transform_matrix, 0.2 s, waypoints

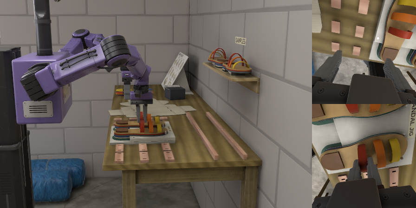R 440 29 93, 1 0 -100, 100 -1 1, 17. L 382 260 157, 0 0 -100, -1 -100 0, 94. Base. Camera 358 -1601 520, 9 97 -21, 100 -9 0
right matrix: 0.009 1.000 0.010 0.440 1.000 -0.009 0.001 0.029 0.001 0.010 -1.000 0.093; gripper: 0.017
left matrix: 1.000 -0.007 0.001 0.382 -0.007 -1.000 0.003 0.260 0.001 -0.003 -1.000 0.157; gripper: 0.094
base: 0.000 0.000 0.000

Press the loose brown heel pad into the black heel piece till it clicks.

right matrix: 0.008 1.000 -0.001 0.440 1.000 -0.008 0.000 0.029 0.000 -0.001 -1.000 0.091; gripper: 0.020
left matrix: 1.000 -0.009 -0.002 0.383 -0.009 -1.000 0.002 0.259 -0.002 -0.002 -1.000 0.158
base: -0.001 0.000 -0.001
